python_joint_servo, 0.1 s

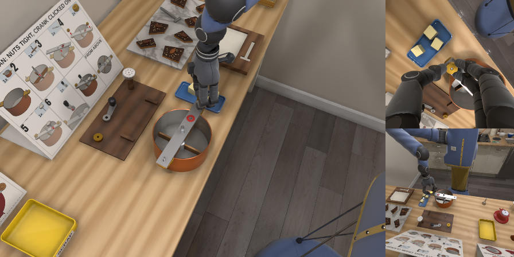R joints 118 31 -118 112 -69 17 30, 711 -124 113, 0 1 -100, -75 66 1, 14, tips 0 -17 176, 15 20 178, -15 17 177. Torso joints 656. Camera 467 454 901, 22 -50 -84, -86 -50 7
arm.servo_j([2.062, 0.533, -2.055, 1.953, -1.206, 0.305, 0.523])
arm.gripper.move(0.014)
arm.move_thumb(0.000, -0.017, 0.176)
arm.move_index(0.015, 0.020, 0.178)
arm.move_middle(-0.015, 0.017, 0.177)
torso.move(0.656)

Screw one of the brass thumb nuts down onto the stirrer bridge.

arm.servo_j([2.047, 0.543, -2.027, 1.957, -1.236, 0.296, 0.921])
arm.gripper.move(0.001)
arm.move_thumb(0.000, -0.001, 0.168)
arm.move_index(0.015, 0.007, 0.173)
arm.move_middle(-0.015, 0.004, 0.172)
torso.move(0.655)
